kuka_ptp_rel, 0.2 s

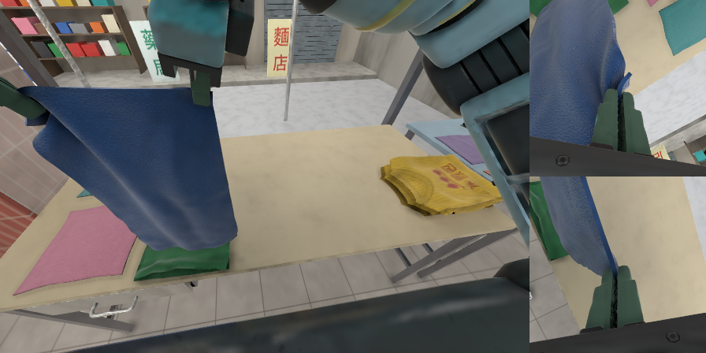R joints 130 11 -64 101 89 -102 6, 406 37 1307, 47 23 -85, 88 -12 45, 3. L joints 152 55 -88 117 -74 98 -167, 403 248 1306, 47 -2 -88, 69 64 35, 3. Torso joints 474. Base. Head -8 45. Camera 148 -11 1397, 70 -10 -71, -14 -99 0

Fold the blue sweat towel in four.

R: GRIP(0.5)
L: GRIP(5.3)
